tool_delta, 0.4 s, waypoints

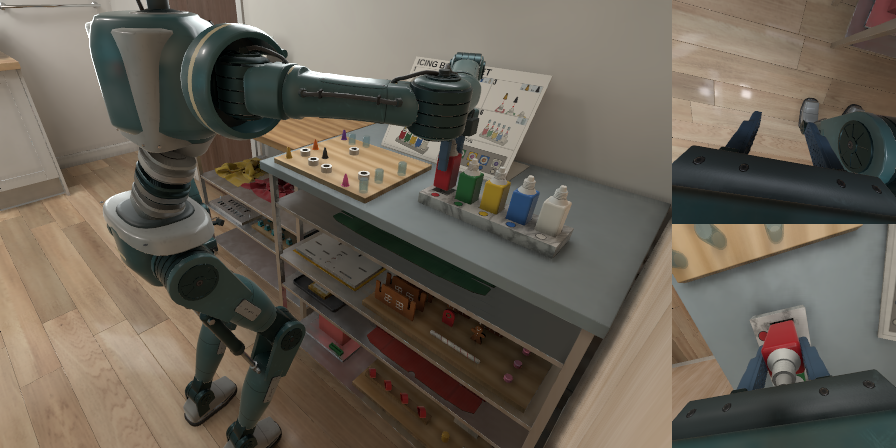R 273 347 840, 0 100 0, 71 1 70, 42. L -450 847 1082, -1 100 -1, 71 0 -71, 61. Base. Camera 1309, 1 53 85, 100 -1 0

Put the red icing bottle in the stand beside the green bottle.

R500499514500500501494 L500500500
